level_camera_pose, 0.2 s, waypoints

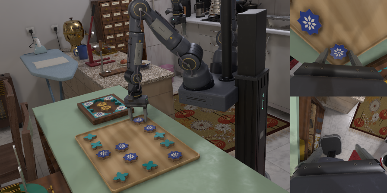R 181 377 1987, 0 100 0, 64 0 77, 110. L -106 668 1405, 0 100 0, -96 0 29, 67. Base. Camera 694, -4 36 93, 99 11 0
R545594747500600500564500577110 L474667601500600500404500529067 B500500500

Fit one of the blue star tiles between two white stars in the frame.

L474667601500600500404500529063 B500500499
